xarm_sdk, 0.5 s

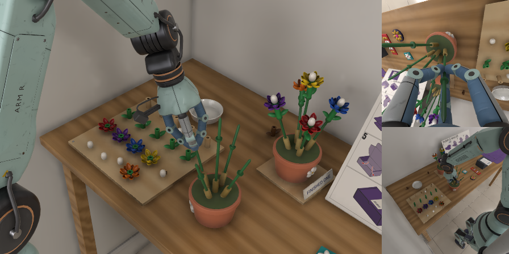R 401 -4 963, 10 -34 -93, 62 76 -21, 0, tips 0 -9 146, 6 3 146, -7 4 146. Base. Camera -164 -546 1658, 55 54 -64, 71 -71 2
arm.set_servo_cartesian([401.4, -3.8, 963.0, -167.1, 16.6, 144.6])
arm.set_gripper_position(2)
arm.move_thumb(0.0, -9.4, 145.5)
arm.move_index(6.2, 3.0, 145.6)
arm.move_middle(-7.2, 3.9, 145.8)
base.move(0.0, 0.0, 0.0)

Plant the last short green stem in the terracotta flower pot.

arm.set_servo_cartesian([402.3, -6.6, 952.0, -167.1, 16.6, 144.7])
arm.move_thumb(0.0, 1.8, 139.2)
arm.move_index(-7.1, -5.5, 136.6)
arm.move_middle(6.8, -5.6, 136.6)
base.move(-0.1, -0.1, 0.0)
